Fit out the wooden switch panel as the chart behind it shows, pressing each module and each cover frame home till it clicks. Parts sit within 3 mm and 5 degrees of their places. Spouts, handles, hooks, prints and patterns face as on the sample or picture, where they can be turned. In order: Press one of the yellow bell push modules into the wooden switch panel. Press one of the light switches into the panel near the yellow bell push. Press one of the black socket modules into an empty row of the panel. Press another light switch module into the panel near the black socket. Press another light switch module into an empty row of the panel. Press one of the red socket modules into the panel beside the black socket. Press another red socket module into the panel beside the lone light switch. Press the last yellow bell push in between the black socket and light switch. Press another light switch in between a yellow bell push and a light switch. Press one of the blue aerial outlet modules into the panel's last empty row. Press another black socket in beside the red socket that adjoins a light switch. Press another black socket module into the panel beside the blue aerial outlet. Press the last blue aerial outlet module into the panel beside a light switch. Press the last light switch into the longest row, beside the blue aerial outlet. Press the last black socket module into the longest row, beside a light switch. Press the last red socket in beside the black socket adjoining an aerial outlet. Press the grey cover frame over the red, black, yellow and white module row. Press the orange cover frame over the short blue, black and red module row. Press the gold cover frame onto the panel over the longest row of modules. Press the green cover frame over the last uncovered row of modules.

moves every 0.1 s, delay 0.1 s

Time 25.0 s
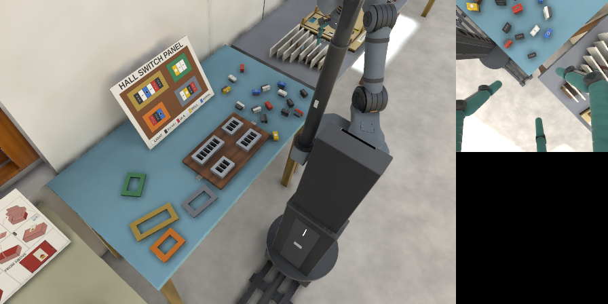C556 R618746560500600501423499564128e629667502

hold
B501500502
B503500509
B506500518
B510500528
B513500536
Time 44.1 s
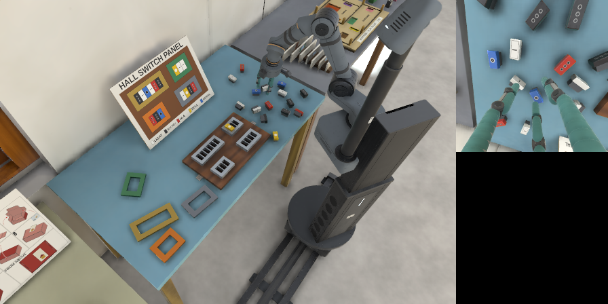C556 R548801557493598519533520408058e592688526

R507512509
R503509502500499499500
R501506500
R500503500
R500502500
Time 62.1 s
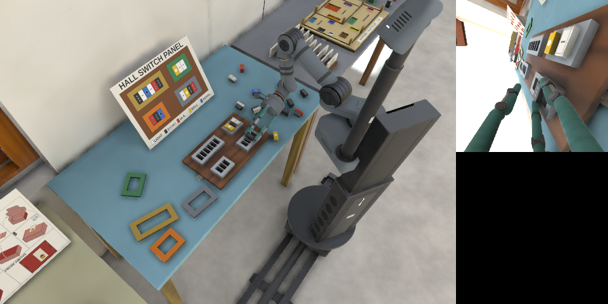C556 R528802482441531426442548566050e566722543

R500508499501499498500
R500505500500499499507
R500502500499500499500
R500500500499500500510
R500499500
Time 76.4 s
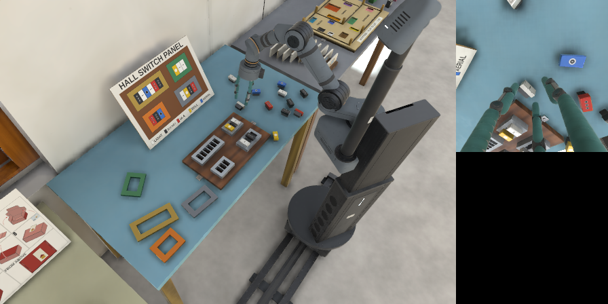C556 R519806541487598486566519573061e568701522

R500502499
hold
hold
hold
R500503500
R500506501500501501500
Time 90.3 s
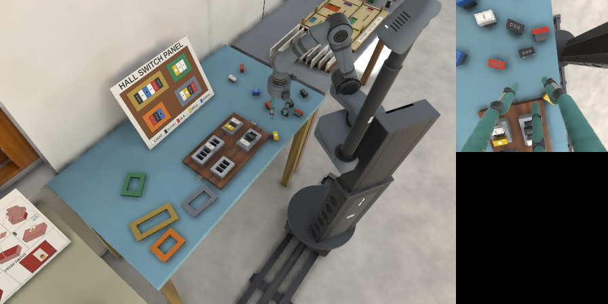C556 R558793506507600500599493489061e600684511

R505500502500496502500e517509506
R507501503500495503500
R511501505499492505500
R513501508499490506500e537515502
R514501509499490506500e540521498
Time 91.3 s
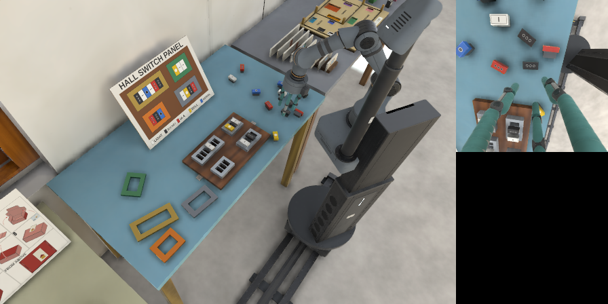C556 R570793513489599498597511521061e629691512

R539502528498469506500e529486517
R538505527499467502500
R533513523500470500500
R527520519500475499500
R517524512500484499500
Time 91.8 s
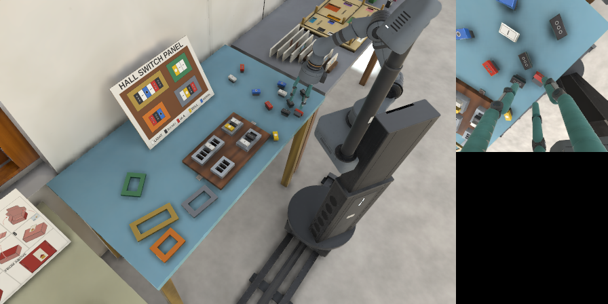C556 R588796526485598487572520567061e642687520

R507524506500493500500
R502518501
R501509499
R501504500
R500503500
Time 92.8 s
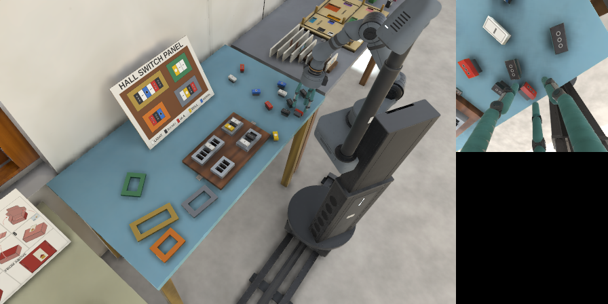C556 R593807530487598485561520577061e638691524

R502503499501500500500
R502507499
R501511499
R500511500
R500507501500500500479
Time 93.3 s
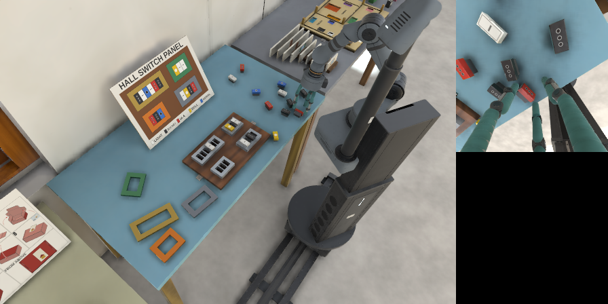C556 R593811529487598485561519577061e637692524

R500504500
hold
R500501500
hold
hold
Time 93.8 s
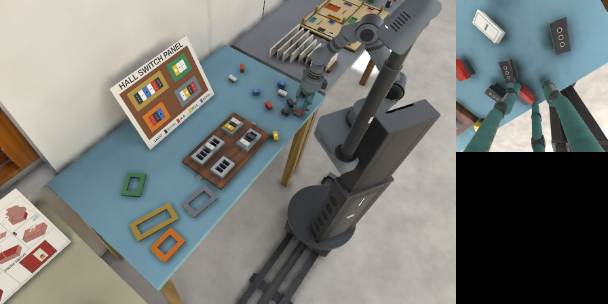C556 R593812529487598485561519577051e636694525

hold
hold
hold
hold
hold
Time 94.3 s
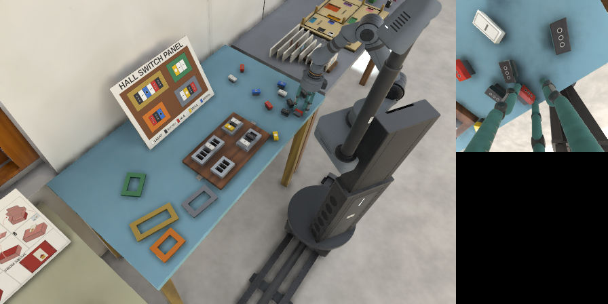C556 R593812529487598485561520577050e636694525

hold
R499492498500503500500
R496483496500508500500
R490473490500517500500
R485470485500525499500e512486482
R482479481500530499500
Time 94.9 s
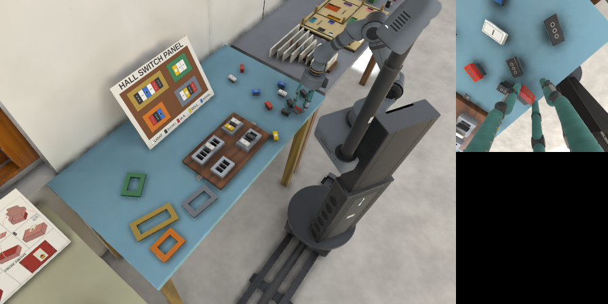C556 R590804526484598488574519564050e639689522

R481491480499531500500
R483497485500526499500
R487498489500520498500e496507486
R489498490500517497500e500516478
R490497489499517497500e496516482
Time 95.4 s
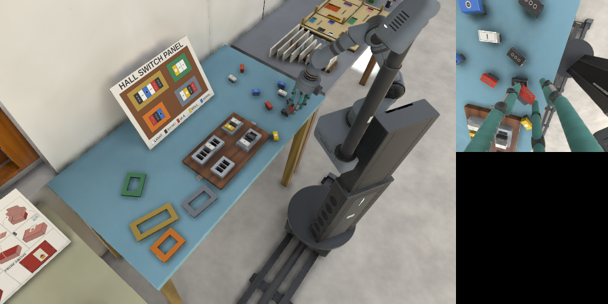C556 R582799518484599497596516523050e639688513

R485496486499522492500e480515492
R478496484500528486500e463520497
R474496483499532482500e449527503
R473495481496534481500
R474495481493534481500
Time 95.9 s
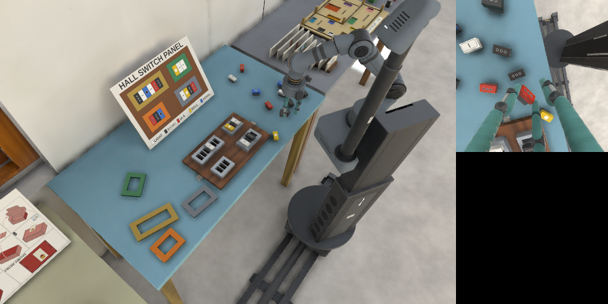C556 R570796508510599497594489468050e618702510

R472496482490534482500
R471496484487534484500
R472495484485534485500
R473495485483534487500
R473496486482534489500
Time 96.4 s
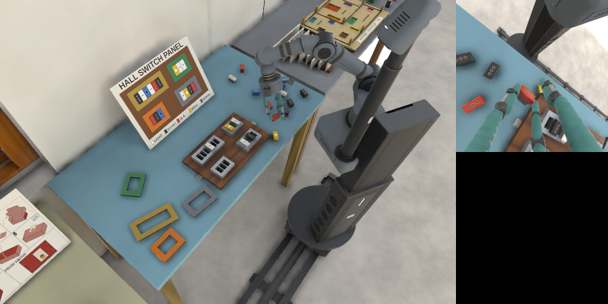C556 R557794500528590466555456429050e595711521

R474495487481535492500e487500527
R474495488480535495500e495491526
R475496489480535497500e504493523
R477497489480535499500e512498519
R478497489480534503500
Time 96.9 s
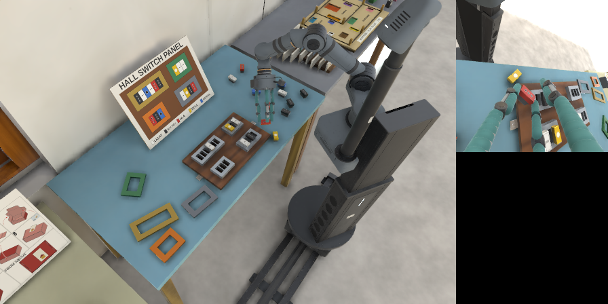C556 R543792493502566425501425434050e588711534

R479497490480534505500
R481502490481533507500
R483509490483531508500
R487511493488524507500
R493507497494514504500
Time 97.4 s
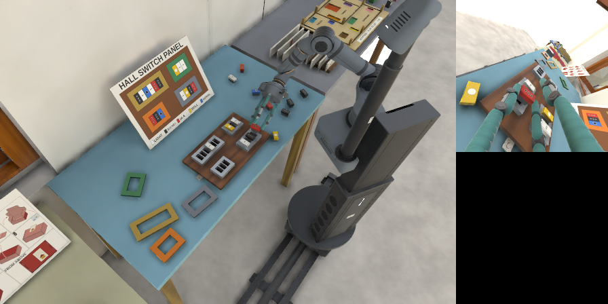C556 R532793487449534421481406472050e598716537

R498504499498507502500
R500503500
hold
R500501500
R500501500
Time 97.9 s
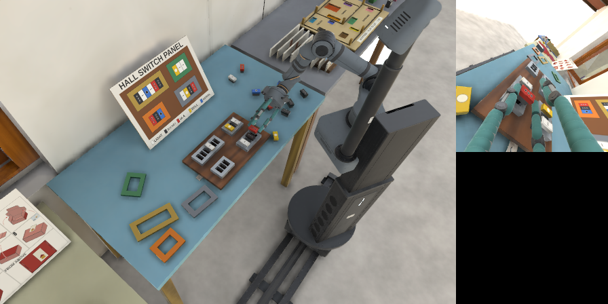C556 R531794487441530425481405477050e599719535

hold
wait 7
R501503499
R502506498500499500500
R501506498e500506499
R500505500
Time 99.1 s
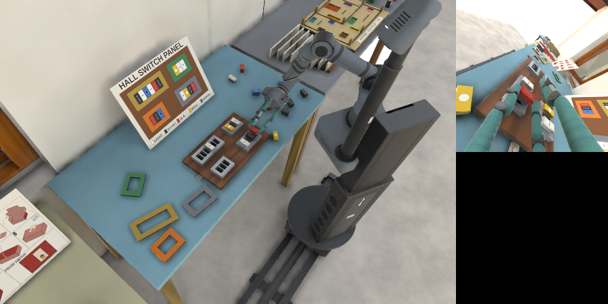C556 R531796486441530425482405476050e598721535

R501505500
R500506500
hold
hold
hold
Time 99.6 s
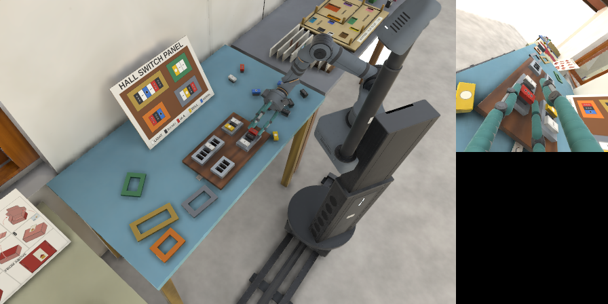C556 R531799486441530425482405477050e598723535

hold
R501506500
R501511500501500499500
R500515500502500498500
R500515499502500497500
R500517499502500496500
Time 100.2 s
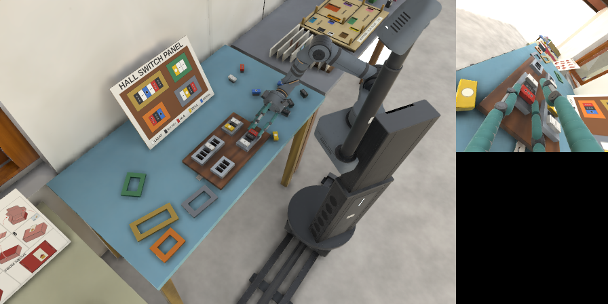C556 R531801486441530425483405476050e597725535

R500520499503500496500
R500519499503500496500
R500520499
R500515499503500496500
R500509500501500497508
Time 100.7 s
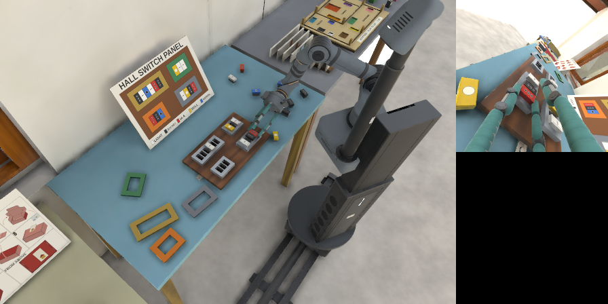C556 R531802486441529425483404476050e596726536

R501504500500500498500
R501500500500500499511
R501499500
hold
R500500501
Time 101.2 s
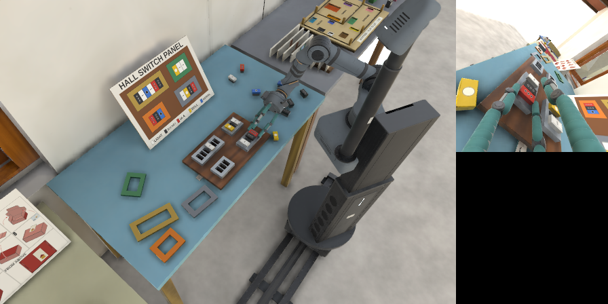C556 R531801486441530425482404476061e597725535

hold
hold
R501494503502499499500
R502488506504496498503
R503487511510491496500
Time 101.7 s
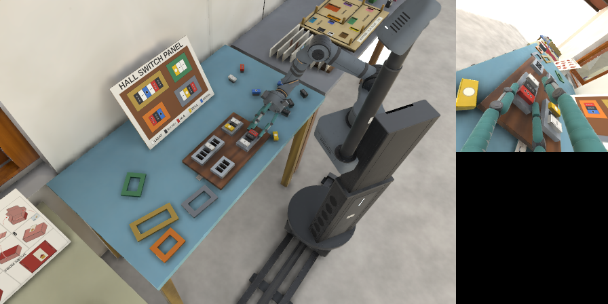C556 R532800486442531425481405475062e597724536

R503490516516486495500
R503494520520483495500
R504496522522481495500e498479499
R505497522522481497500e497482496
R506497522523481499500
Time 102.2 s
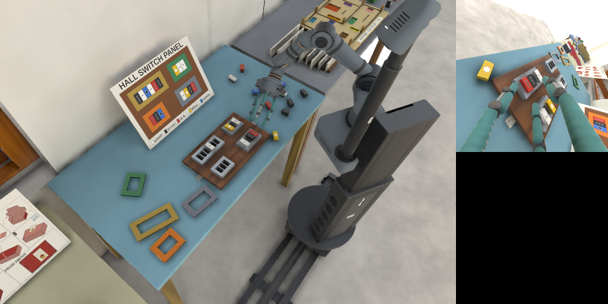C556 R534795497468560427487421440064e597709537

R505497522523481500500
R505497521523481501500
R506497519523481503500
R507496519523480505500
R508497519522480507500
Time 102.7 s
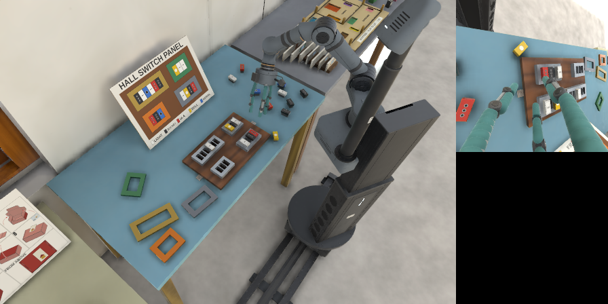C556 R537794507487584448512449415064e596702532

R509497518521480508500
R510498518521481509500
R510498518520481511500
R511498519518481512500
R511498519516481512500
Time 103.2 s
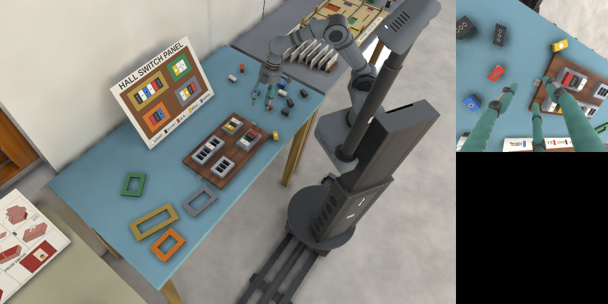C556 R541792518484597480549490414064e605694525

R511499520512481510500
R510501521507482507500e520503504
R509508521503483503500
R509515518500484501500
R505521513500488500500
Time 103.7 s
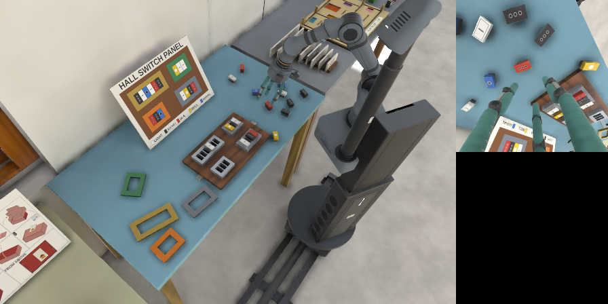C556 R547793529473596490575515436064e617693526

R503522508500494500500
R502515503500498500500
R501508500
R500504499
R500503500
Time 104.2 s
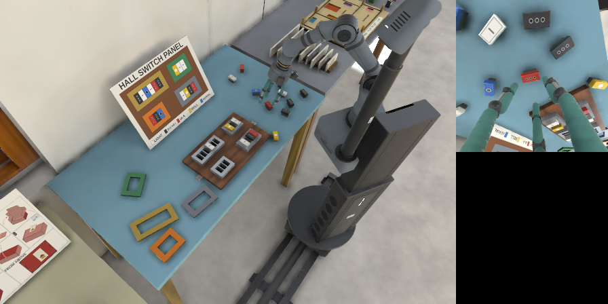C556 R549802533474596486582515445064e614698530

R500502500
hold
hold
R501503499
R501505499
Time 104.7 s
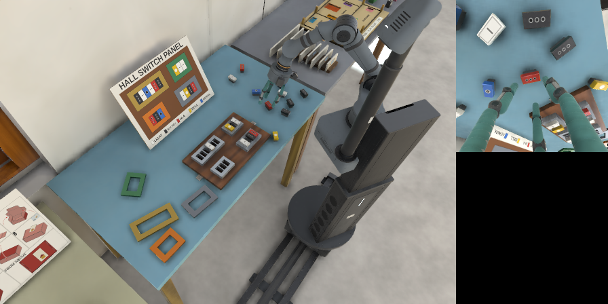C556 R549803533474596487582515445064e614698530

R501509499
R501511500
R500510500
R500507500500500500475
R500503500
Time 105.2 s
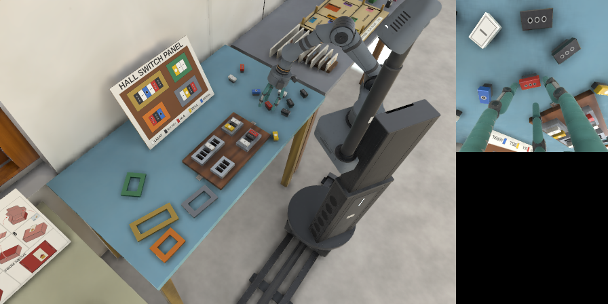C556 R549808532474596487582515445064e612700530

R500501500
hold
hold
hold
hold
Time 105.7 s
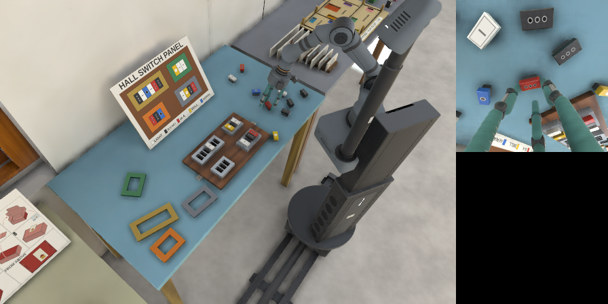C556 R549808532474596487582515445051e612700530

hold
R498492498
R494482495500499500500
R483468485500497499500
R471460473500495499500
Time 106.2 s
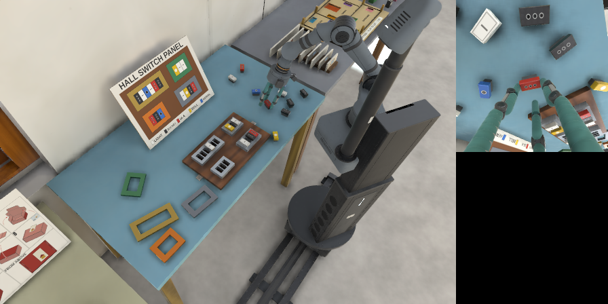C556 R547803531474596486583515446051e612699529

R461470464500493499500
R455485459500492500500e468508485
R453494456500492500500
R455498456500492501500
R454500457500493501500
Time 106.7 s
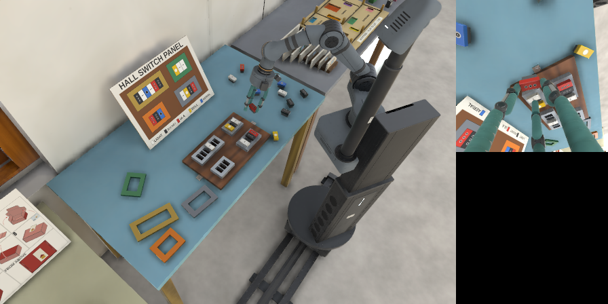C556 R525791510478596483590513458051e599698521

R454500458499493501500
R454500457499492501500
R454500457500492501500e458522476
R455501458500493501500
R455502458500493501500
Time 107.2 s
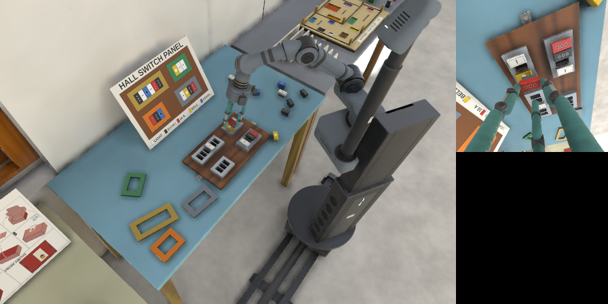C556 R500791486481596479595513472051e574708510

R456507460500493502500
R460511463500493502500
R473509474500495501500
R485504486500498501500
R494502496
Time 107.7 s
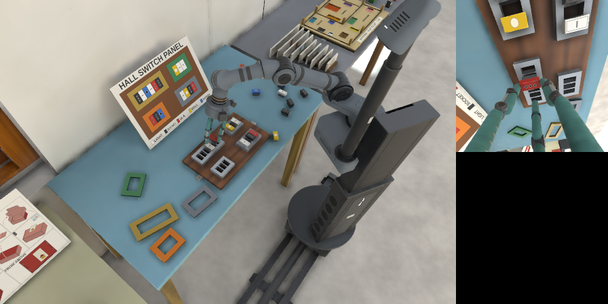C556 R481795467484596477598513483051e552720494

hold
R500501501
R500501500
hold
hold
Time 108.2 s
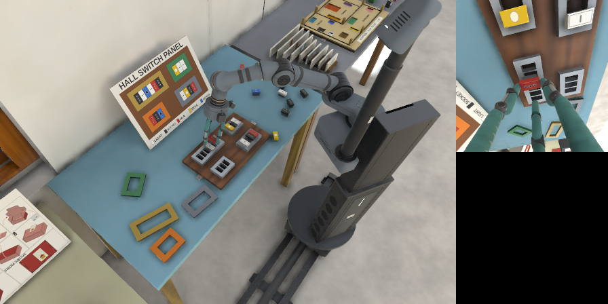C556 R480796467483596477598514483051e551721493

hold
R501504499
R502508497501500501500
R501508497
R501506499
R500507500e499507501
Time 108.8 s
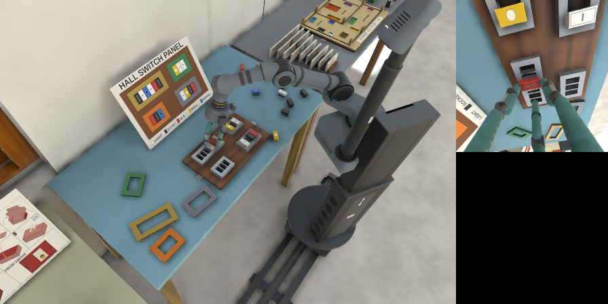C556 R481798466482596478597515483051e552722493

R500507500
hold
hold
hold
hold
R500507499
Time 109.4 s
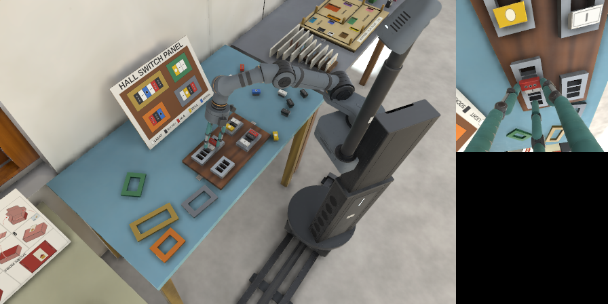C556 R481800466482596478597515483051e552724493

R500513499
R500517499
R499518499499500500500
R499523498499500500500
R499523498499500500500
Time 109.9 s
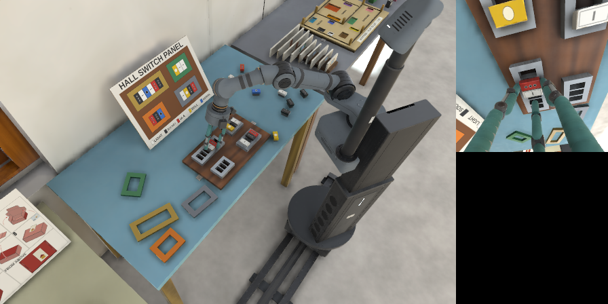C556 R481804466481595477597516483051e552726494

R499526498
R499527498
R499520498
R499512499501500498507
R500505499
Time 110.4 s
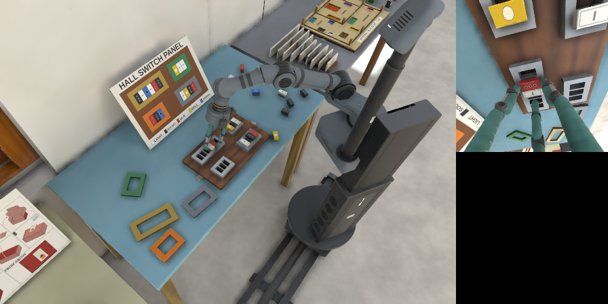C556 R481804466480595477597516483051e552726494

R500501499501500499510
R500500499500500500500
hold
hold
hold
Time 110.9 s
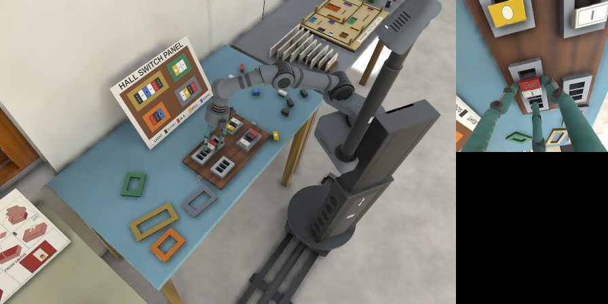C556 R481804466482596478597515483061e552725493

R502492501500498500500
R506483501500495500500e504493503
R516480502500487500503e509490507
R527482504500478500500e513488511
R536489506499471500500e515490515
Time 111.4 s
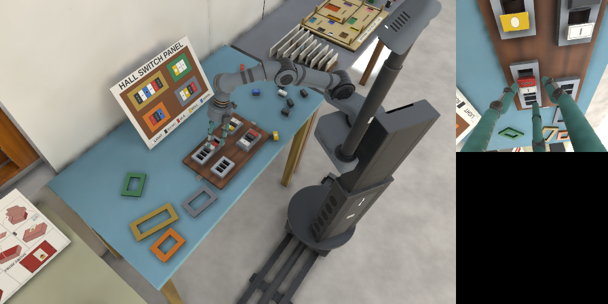C556 R486797467485596476599515497063e554722495

R541496507499467499500e516494515
R543500508500465499500
R544501507500464499500
R544501508500464499500
R543501509500465499500
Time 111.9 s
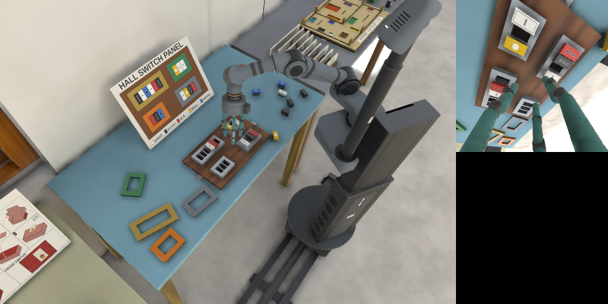C556 R508795471502596471581515556064e563717502

R543500509500465499500
R543500509500465498500
R544500510500464498500e516498501
R543501511500464499500
R542501512500465499500
